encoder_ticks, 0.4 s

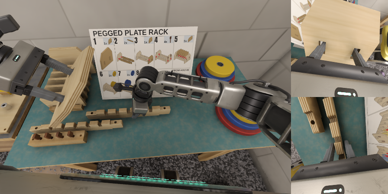R joints 56 12 -85 91 62 -75 -20, 360 70 34, -4 26 -97, 99 15 -1, 32. L joints 44 97 -49 130 129 -55 -61, 314 228 257, 11 -70 -71, -99 -15 1, 81. Torso joints 403. Base. Head 4 56. Camera 111 5 524, 56 4 -83, 7 -100 0
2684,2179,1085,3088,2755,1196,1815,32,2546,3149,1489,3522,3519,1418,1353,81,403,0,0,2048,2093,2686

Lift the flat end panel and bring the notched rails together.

2696,2183,1095,3106,2765,1179,1825,32,2546,3150,1489,3522,3522,1418,1351,71,403,0,0,2048,2093,2685
